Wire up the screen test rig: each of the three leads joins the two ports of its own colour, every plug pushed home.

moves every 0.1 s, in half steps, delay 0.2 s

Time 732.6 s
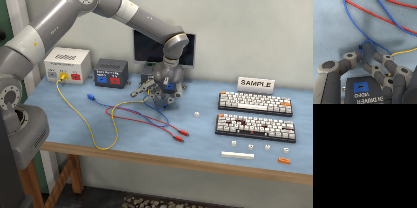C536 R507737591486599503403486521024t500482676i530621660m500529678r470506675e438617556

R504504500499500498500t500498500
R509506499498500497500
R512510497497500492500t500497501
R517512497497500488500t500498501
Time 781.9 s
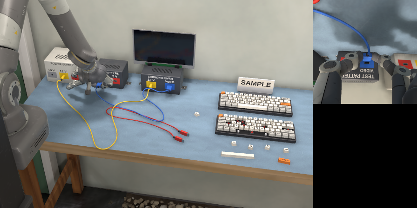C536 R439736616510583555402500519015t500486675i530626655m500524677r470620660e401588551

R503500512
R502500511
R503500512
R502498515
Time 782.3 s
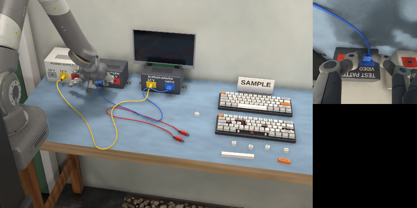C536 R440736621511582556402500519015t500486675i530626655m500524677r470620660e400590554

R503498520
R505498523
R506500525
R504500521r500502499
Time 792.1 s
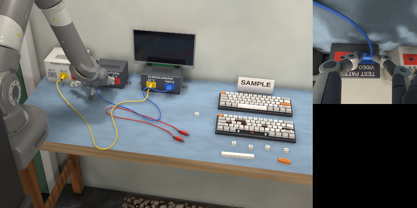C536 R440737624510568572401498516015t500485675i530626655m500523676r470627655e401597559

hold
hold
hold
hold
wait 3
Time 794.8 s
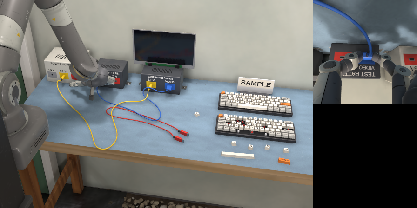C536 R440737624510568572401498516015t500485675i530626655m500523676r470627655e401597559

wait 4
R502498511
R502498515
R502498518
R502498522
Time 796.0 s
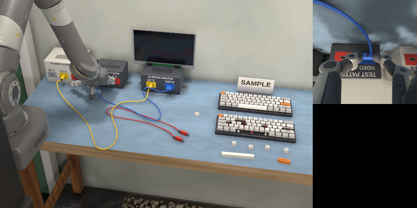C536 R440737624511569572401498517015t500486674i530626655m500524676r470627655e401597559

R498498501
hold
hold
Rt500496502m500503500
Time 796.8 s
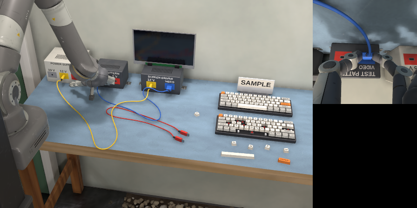C536 R440737624510568572401498516020t500483676i530626655m500527676r470627655e401597559

Rt500496501m500496500
Rt500498500
Rt500500499
Rt500502498
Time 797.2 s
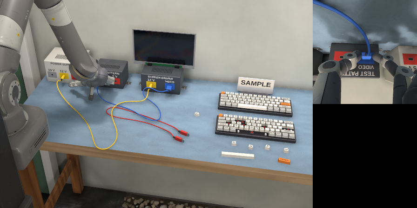C536 R440737624510568572401498516023t500481677i530626655m500527676r470626656e401597559

Rt500503498
Rt500504498
Rt500505499
Rt500502500m500499500
Rt500499501
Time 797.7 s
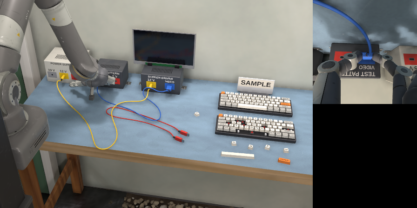C536 R440737624510568572401498516019t500483675i530626655m500526676r470626656e401597559

Rt500495502m500497499
Rt500492503m500495499
Rt500490503
Rt500489503m500495499
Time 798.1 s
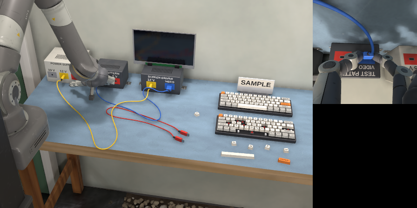C536 R440737624510568572401498516019t500484675i530626655m500526676r470626656e401597559

Rm500497499
Rt500493501m500500499
Rt500497500m500503500
Rt500502499
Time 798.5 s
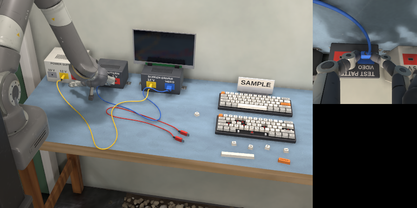C536 R440737624510568572401498516021t500478677i530626655m500522676r470626656e401597559

Rt500506498m500503501
Rt500510498
Rt500512497
Rt500511498
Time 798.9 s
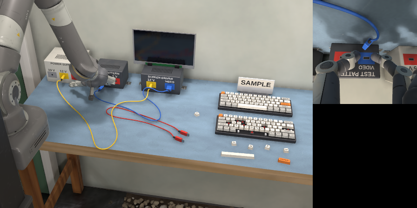C536 R440737624510568572401498516023t500478676i530626655m500524676r470626656e401597559

R499500498t500506499
R500500496t500498501
R499500491t500493503m500500501
R498500489t500492502
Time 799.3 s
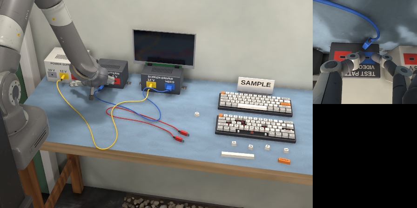C536 R440737624510568572401498516012t500490674i530626655m500525676r470626656e401597559

R498500489m500499501
R499500491m500499501
R500500496t500498500
hold
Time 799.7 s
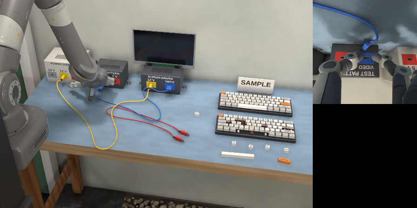C536 R440737622510568573401498516019t500483676i530626655m500525677r470626656e401597559

hold
R497502495485506502500
R491504489473510505500
R490502487468512506500
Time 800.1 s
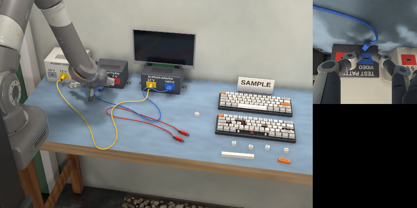C536 R440737621510569571401498517020t500481676i530626655m500525678r470626656e401597559

R492504486465512505500
R493504488468512506500
R495502492474510504500
R498500497485506502500
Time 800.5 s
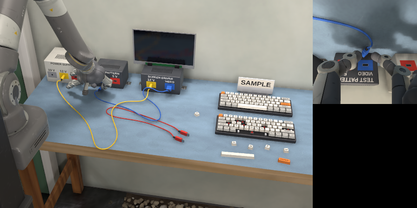C536 R437739618513585552403499525020t500481676i530626655m500525678r470626656e398591554

hold
R499500498
hold
R499502498
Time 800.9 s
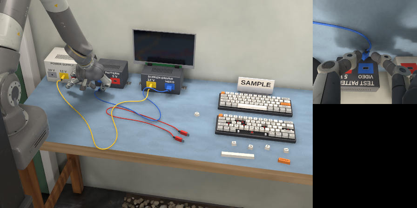C536 R437739617514589543404500529020t500481676i530626655m500525678r470626656e403588551

R497512499506502499500
R498516501512504497500
R499512503512504497500e447526528
R503510501510502496500e460520523
R503510501
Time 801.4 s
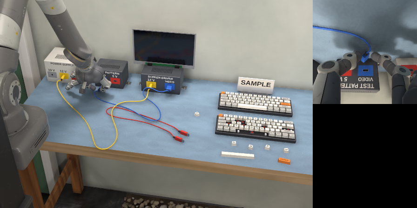C536 R437741617515587547405500531020t500481676i530626655m500525678r470626656e398591555

R500508500
hold
hold
Rt500507500m500492500
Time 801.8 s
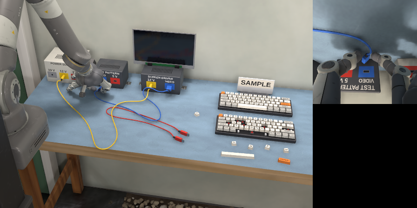C536 R437742617517585550405500532020t500482676i530626655m500525678r470626656e393594558

Rt500512500
R498504501t500515500
Rt500516499m500497500
hold
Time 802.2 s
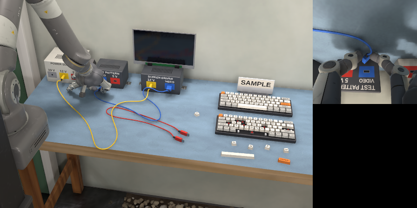C536 R437742617517585550405500532011t500485676i530626655m500520678r470626656e392594558

R497506502t500506498m500496500
Rt500498497m500492499
Rt500490496m500489497
Rt500490496m500487496
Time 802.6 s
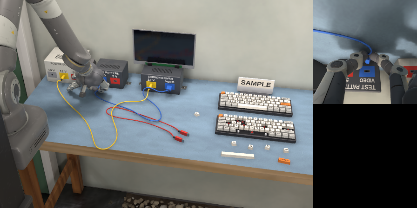C536 R438742617517585550405500532002t500495677i530626655m500520679r470626656e392594558

Rt500490495m500488495
Rt500490498m500492496
hold
hold
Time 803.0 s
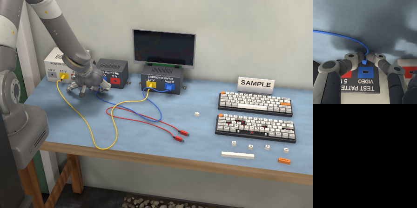C536 R437743617517585550405500532003t500485673i530626655m500511677r470626656e392594558

Rt500500501m500512504
R499496498m500511504
R499494494t500502501m500508503
R498494489t500501501
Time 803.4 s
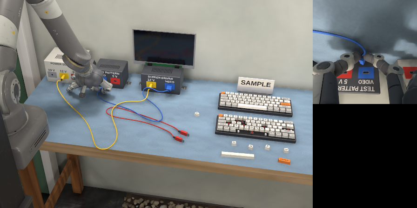C536 R437743617517585550405500532007t500478672i530626655m500509675r470626656e392594558

R499494491
R499496494
hold
R500500500
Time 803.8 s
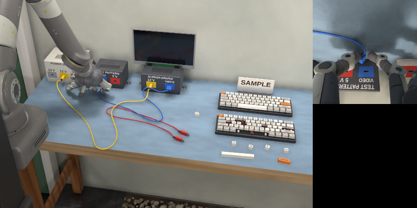C536 R437741616517585550405500532014t500479673i530626655m500517678r470626656e392593557

hold
R500500500498500501500
R501500502490500504500
R504502502481498507500
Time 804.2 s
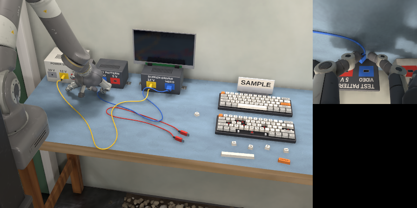C536 R437741615516585550405500532014t500480673i530626655m500517678r470626656e392593557

R506502501478496506500
R507500500483498506500
R506496501486498504500
R507498503486498504500
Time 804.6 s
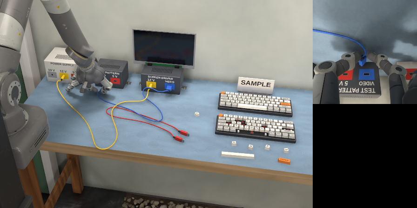C536 R437742616512591539405500530014t500480673i530626655m500517678r470626656e404590553

R508498505487498506500
R508496505489498505500
R503498505489498505500
R500502507492498505500
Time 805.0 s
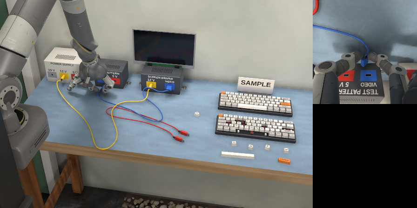C536 R439742616510595530404501529014t500480673i530626655m500517678r470626656e425591545

R501506506
R500506504
hold
hold
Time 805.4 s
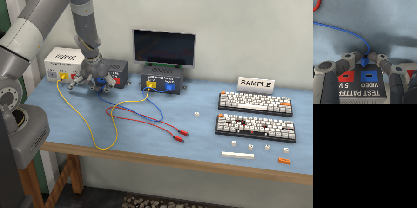C536 R439742617507597525404500528014t500480673i530626655m500517678r470626656e435594543

hold
Rt500504502m500498500
hold
Rt500503502
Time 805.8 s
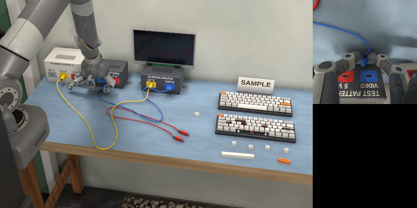C536 R439742617507597525404500528014t500480673i530626655m500517678r470626656e435595543

Rt500502501
Rt500502501
Rt500502501
Rt500503501
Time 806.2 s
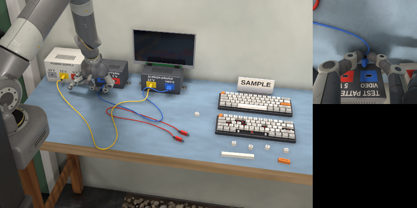C536 R439742617507597525404500528009t500483676i530626655m500515678r470626656e435595543

hold
hold
Rt500501500m500485493
Rt500499498m500483492
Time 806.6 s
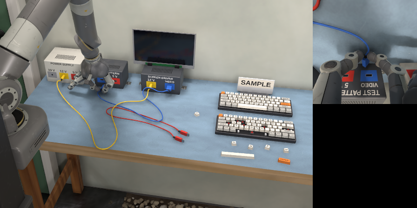C536 R439742617507597525404500528007t500484677i530626655m500515678r470626656e435594543

Rt500498498m500483492
Rt500498497m500483491
Rm500483491
Rt500502498m500483491
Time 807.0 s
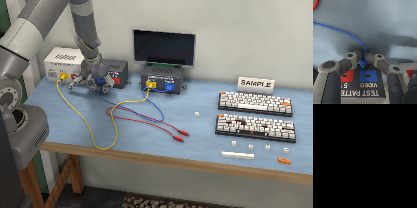C536 R439742617507597525404500528003t500482676i530626655m500508675r470626656e435595543

Rt500506499m500483490
Rt500511500m500483490
Rt500515500
hold
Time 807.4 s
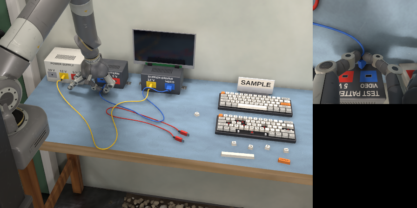C536 R439742617507597525404500528002t500479675i530626655m500504674r470626656e435595543

Rt500504499
Rt500505497
R498504501t500506494
R500500496t500509494
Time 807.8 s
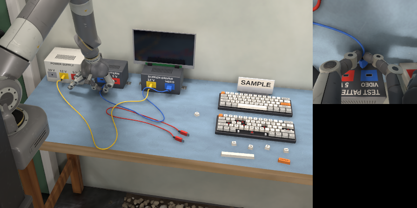C536 R439742617507597525404500528001t500481678i530626655m500505674r470626656e435594543

R498494489t500512493
R497488488500500507500t500515493
R495484489501500513500
R496484490504500521500
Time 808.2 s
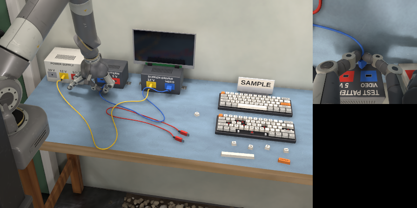C536 R439741616506597525404499528001t500480675i530626655m500504673r470626656e435594542

R495482492506500525500
R496482493506500525500
R496484493504500521500
R498492497503500512500
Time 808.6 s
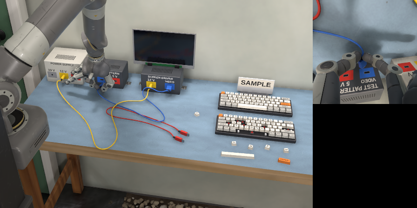C536 R437737614492596528405484528000t500480675i530626655m500504673r470626656e448596532

hold
hold
hold
R502500499501500513500
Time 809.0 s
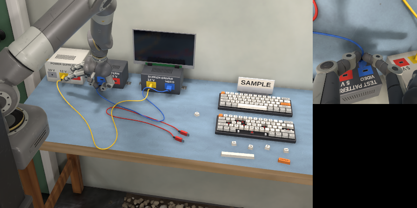C536 R437736613484594529407476527000t500480675i530626655m500504673r470626656e456599525

R502500499502500527500
R505500497506500532500
R503500498507500534500
R502500499507500534500
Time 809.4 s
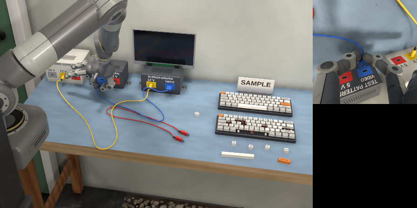C536 R437736613473591531411464527000t500480675i530626655m500504673r470626656e464606520

R503502498508500532500
R503502498508500532500
R502500499508500532500
R502500499507500526500
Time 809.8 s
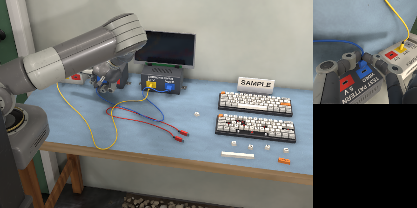C536 R437736613451580535422442525000t500480675i530626655m500504673r470626656e477624507

R502502499505502520500
hold
hold
hold
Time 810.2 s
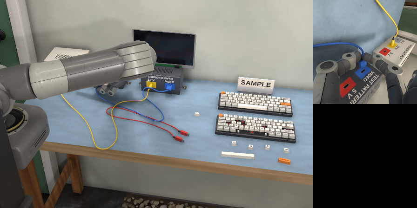C536 R437735613438568539434428522000t500480675i530626655m500504673r470626656e483640499

hold
R501500509501500502500
R503502520
R503502520499500503500
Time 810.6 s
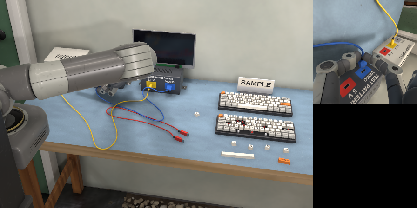C536 R437735613438568539435428522000t500480675i530626655m500504673r470626656e483641499

R504500514
hold
R501500502
hold
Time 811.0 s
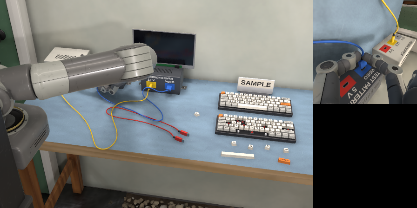C536 R438736616437567539436427522000t500480675i530626655m500504673r470626656e483643502

hold
R499500503
R499500506
R500500507
R501498506
R501498506
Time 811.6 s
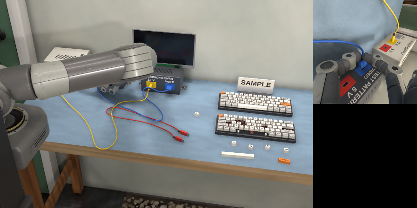C536 R437736617437567539436427522000t500480675i530626655m500504673r470626656e483644503

R501500506
R503500508
R504500510
R502498511t500506502
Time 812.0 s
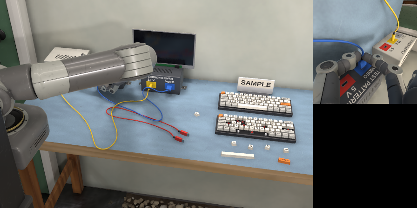C536 R438736618437567539436427522000t500480675i530626655m500504673r470626656e482644504

R503498512t500509502
Rt500512502
Rt500516499
Rt500518495
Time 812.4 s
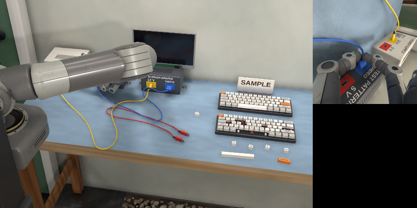C536 R438736619437567538436427522001t500480678i530626655m500504673r470626656e482644505

Rt500520490
R502500511
R502500515
R504498518t500502496
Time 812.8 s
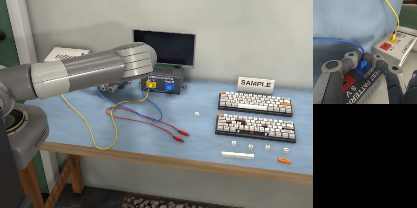C536 R438736619437567539436427522000t500482680i530626655m500505674r470626656e482644505

R506498522t500503494
R509498525t500503493
Rt500510492
Rt500517491
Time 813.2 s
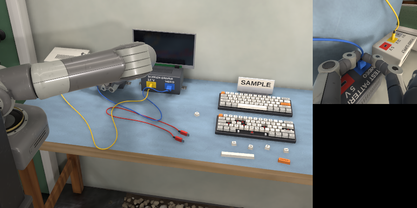C536 R438736620436567538436426522001t500478677i530626655m500502672r470626656e482644506

Rt500524492
R512500516503502498500
R511500514
R509498511
